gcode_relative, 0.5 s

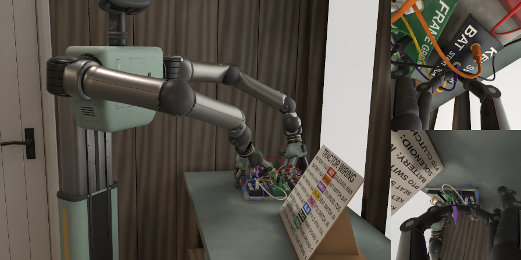R 440 303 148, 0 64 -77, -91 -32 -27, 5, tips 0 -14 129, 23 80 144, 0 9 131, -23 80 144. L 490 624 73, 29 -20 -94, 43 90 -6, 4, tips 0 12 143, 23 -87 141, 0 -10 146, -23 -85 143. Base. Camera 1073 -1072 606, -54 82 -19, 84 55 1

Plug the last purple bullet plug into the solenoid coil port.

T1 G91 G1 X0.0 Y0.1 Z0.0 A0.0 B0.0 C0.0 S0.0
T2 G91 G1 X0.4 Y-0.2 Z-5.3 A0.0 B0.0 C0.0 S0.0
